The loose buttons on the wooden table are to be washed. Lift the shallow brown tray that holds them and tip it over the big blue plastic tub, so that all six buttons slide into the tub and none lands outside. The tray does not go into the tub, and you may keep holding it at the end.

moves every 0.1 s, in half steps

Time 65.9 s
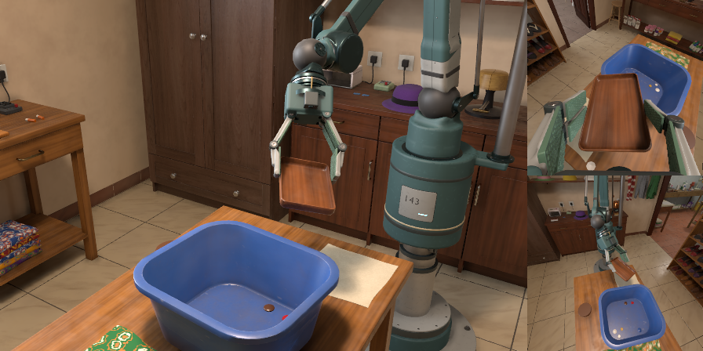C524 R525623527496571430400495500120e626482667

R504514519479506473500
R499510512482506478500
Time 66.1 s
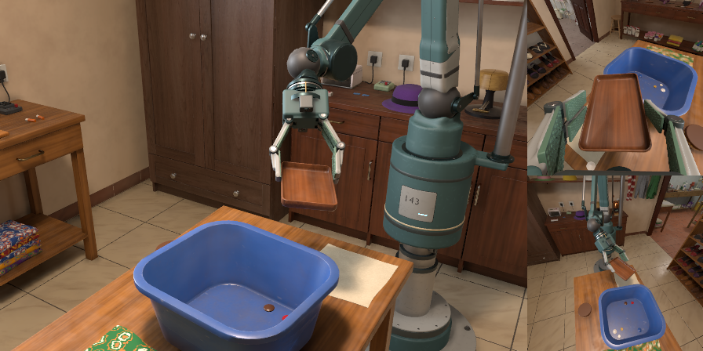C524 R526625529501565424400505503120e623483666

R497506506487504486500
R500504502495502493500
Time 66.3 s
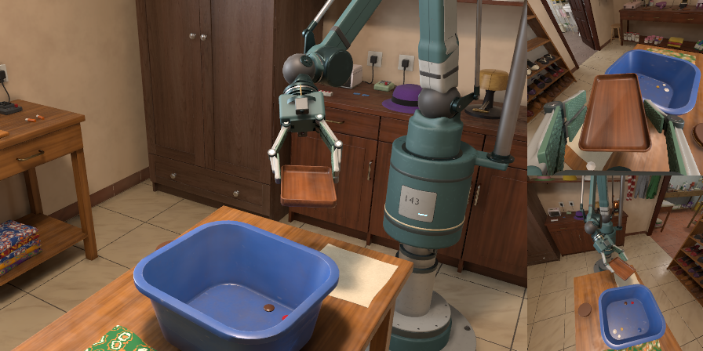C524 R525625530503560420401511504120e620484665

hold
R500500500
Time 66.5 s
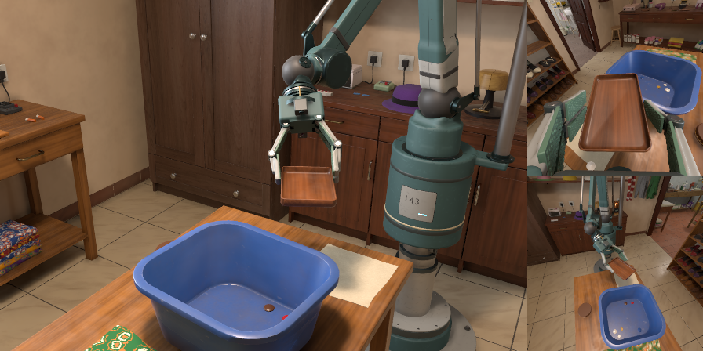C524 R526626530504560420401512504120e620484665

hold
hold
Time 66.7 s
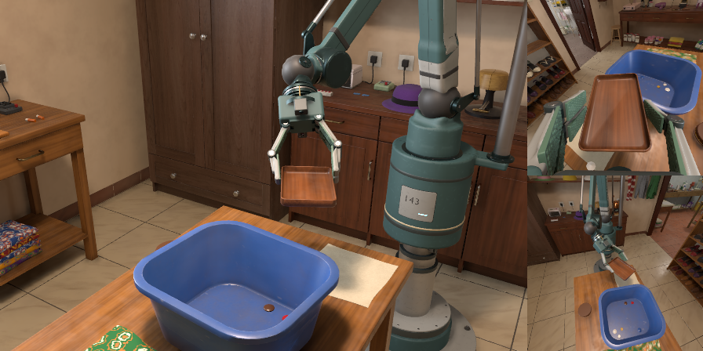C524 R525626530504560420401512504120e620484665

hold
hold
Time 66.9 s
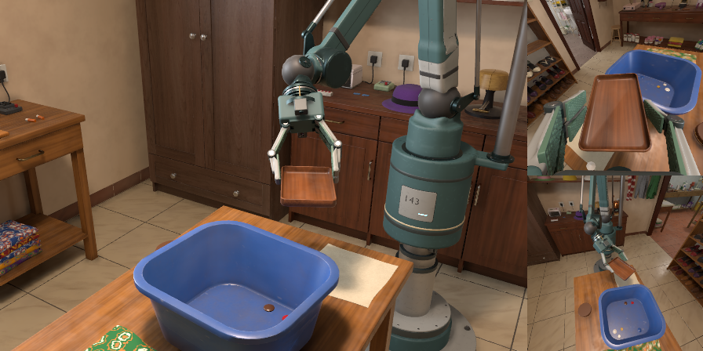C524 R525626530504560420401512504120e620484665

hold
hold
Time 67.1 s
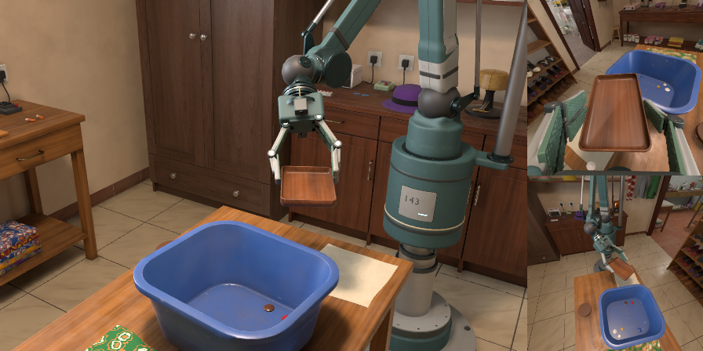C524 R525626530504560420401512504120e620484665

hold
hold
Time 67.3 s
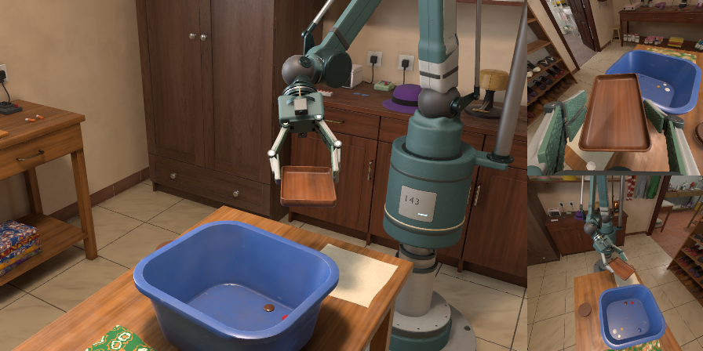C524 R525626530504560420401512504120e620484665

done
